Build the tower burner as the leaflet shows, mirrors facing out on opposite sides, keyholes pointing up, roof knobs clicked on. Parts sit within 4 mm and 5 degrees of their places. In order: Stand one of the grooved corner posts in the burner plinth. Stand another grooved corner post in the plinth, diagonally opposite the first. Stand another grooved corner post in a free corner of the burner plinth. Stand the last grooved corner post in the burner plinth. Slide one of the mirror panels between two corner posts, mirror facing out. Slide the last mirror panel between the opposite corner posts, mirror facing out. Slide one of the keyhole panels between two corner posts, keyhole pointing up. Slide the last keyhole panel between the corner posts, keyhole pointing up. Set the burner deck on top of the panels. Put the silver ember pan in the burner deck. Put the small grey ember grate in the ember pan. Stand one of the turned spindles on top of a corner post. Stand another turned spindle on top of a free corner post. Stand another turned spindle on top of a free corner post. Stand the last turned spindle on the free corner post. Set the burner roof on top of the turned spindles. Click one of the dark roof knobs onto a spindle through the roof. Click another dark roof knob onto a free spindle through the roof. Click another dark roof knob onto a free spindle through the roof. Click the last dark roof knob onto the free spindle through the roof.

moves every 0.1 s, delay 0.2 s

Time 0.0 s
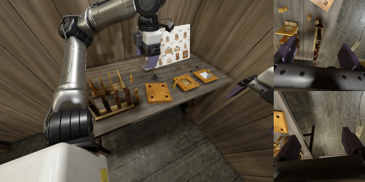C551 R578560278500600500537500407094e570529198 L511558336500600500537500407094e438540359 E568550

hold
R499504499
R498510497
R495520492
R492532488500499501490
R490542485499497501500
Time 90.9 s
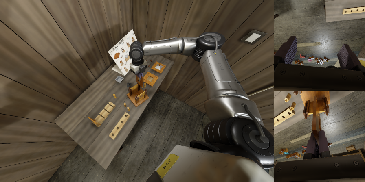C563 R506625345513598483579500561005e578567342 L396545210500600499576500565094e398528133 E460563

R505516503
R501509501
hold
hold
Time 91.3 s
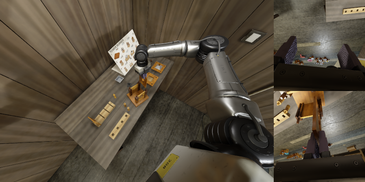C563 R511633348513598482580500561005e584570341 L396545210500600499576500565094e398528133 E460563

hold
R500501501
R499503501
R499505501
R500505500
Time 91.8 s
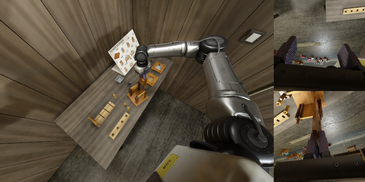C563 R511633348513598483580500561005e584570341 L396545210500600499576501565094e398528133 E460563

R500505500
R500506500
R500506500
R500505500
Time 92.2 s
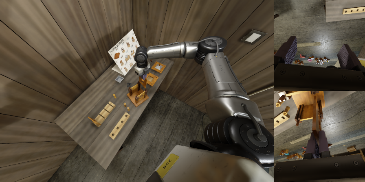C563 R511635348513598483580500561005e583571341 L396545210500600499576501565094e398528133 E460563

R500505500
R500505500
R500505500
R500505501
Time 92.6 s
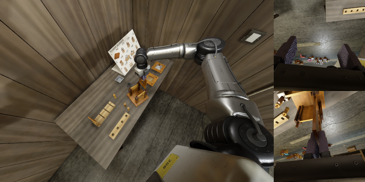C563 R511638348513598482580500561005e583572341 L396545210500600499576501565094e398528133 E460563

R500505501
R500505500
R500506499
R500506500
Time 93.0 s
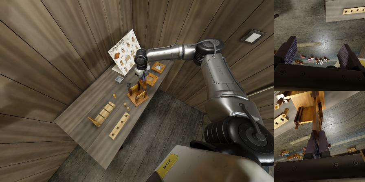C563 R511640348513598482580500561005e582573341 L396545210500600499576501565094e398528133 E460563

R500505500
R500505500
R500505500
R500505500
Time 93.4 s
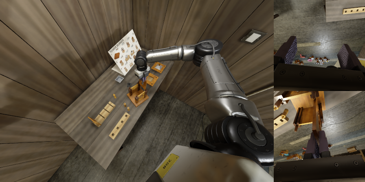C563 R511643348513598483580500561005e582574341 L396545210500600499576501565094e398528133 E460563

R500505500
R500505500
R500504500
hold
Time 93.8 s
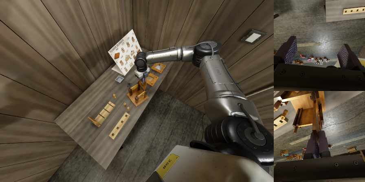C563 R511645348513598482580500561005e582575341 L396545210500600499576501565094e398528133 E460563

hold
hold
R500505500
R500512500
R500521500e495507500
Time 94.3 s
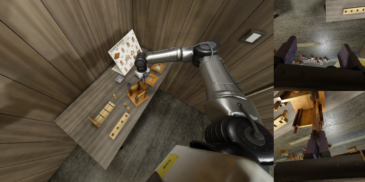C563 R511646348513598482580500561005e582576341 L396545210500600499576501565094e398528133 E460563

R500527500e493509500
R500530500e492510500
R500531500
R500531500
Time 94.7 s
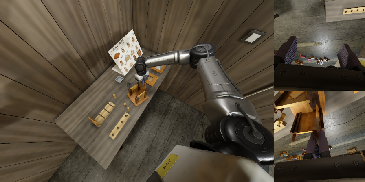C563 R511656348513598482580500561005e580579341 L396545210500600499576501565094e398528133 E460563

R500530500
R500526500
R500520500
R500512500
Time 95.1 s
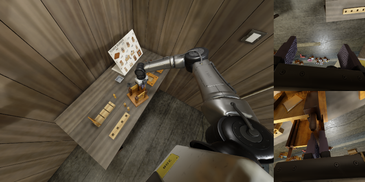C563 R511669348513598482580500561005e576585341 L396545210500600499576501565094e398528133 E460563

R500507500
hold
R500501500
hold
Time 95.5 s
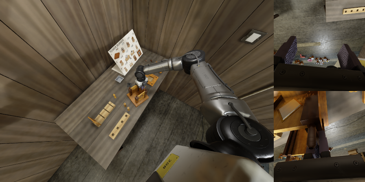C563 R511674348513598482580500561005e574588340 L396545210500600499576501565094e398528133 E460563

hold
R500500500500499500514
hold
hold
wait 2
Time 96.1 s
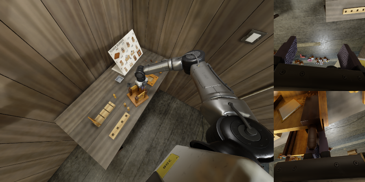C563 R511674348513598483579500561005e574588340 L396545210500600499576501565094e398528133 E460563

hold
hold
hold
R500494500
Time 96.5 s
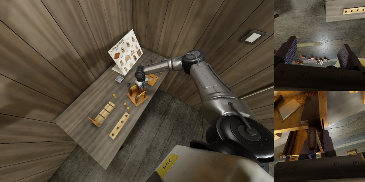C563 R511674348513598483579500561019e574588340 L396545210500600499576500565094e398528133 E460563

R500486500
R500474501
R500465500
R497463499e506481503
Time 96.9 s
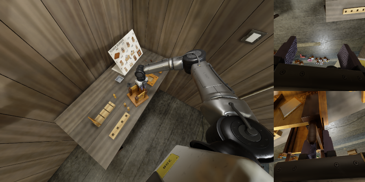C563 R511671348513598483579500561019e575587340 L396545210500600499576501565094e398528133 E460563

R492466496500501499503e500483503
R483473491e492489503
R474482486500502500511e483495503
R464492481500503500500e472500503
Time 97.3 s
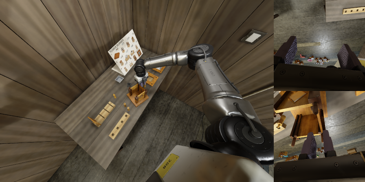C563 R510656348513598483579500561019e578580341 L396545210500600499576500565094e398527133 E460563

R458499479500503500516e463504502
R455506477499503500500e458508500
R455510477499504500507
R456513477500504500500
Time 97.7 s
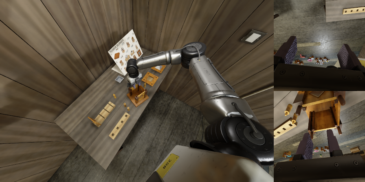C563 R495652340513598483581500558038e566579343 L396545210500600499576501565094e398528133 E460563

R456513477500504501505
R457514477500504501500
R457514478500503500500
R456513478500503500500e457509485
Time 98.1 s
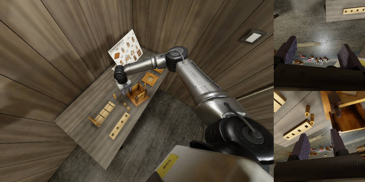C563 R476656330512598481585500553050e548584340 L396545210500600499576501565094e398527133 E460563

R456514477500504500500
R456513477501504501500
R457514477501503501500
R460513479500502500500
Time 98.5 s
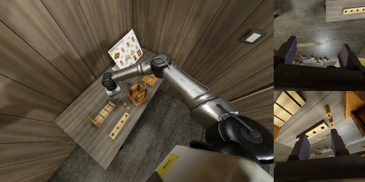C563 R457662320511597480587500549050e529590334 L396545210500600499576501565094e398527133 E460563

R464511482500502500500
R474508487
R484506492
R493503497
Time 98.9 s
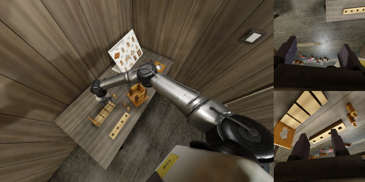C563 R440668311510597480589500545050e512595322 L396545210500600499576501565094e398527133 E460563

hold
hold
hold
hold
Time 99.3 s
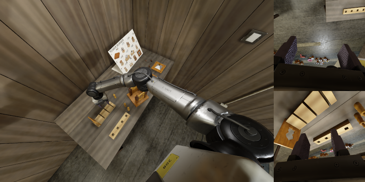C563 R435669309510598481589500545050e508597319 L396545210500600499576501565094e398527133 E460563

B500500501
B501497508
B503491520
B504484535
B506477549
